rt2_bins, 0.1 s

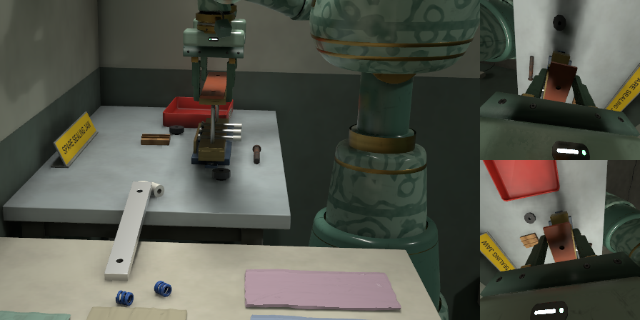R 328 -213 939, 1 0 -100, -100 -1 -1, 50. L 326 10 939, 0 0 -100, 100 1 0, 50. Base. Camera 249 1390 1202, 2 -96 -27, -100 -2 3

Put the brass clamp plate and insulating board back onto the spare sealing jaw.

0 128 128 125 128 128 128 163 128 128 126 128 128 128 163 128 128 128
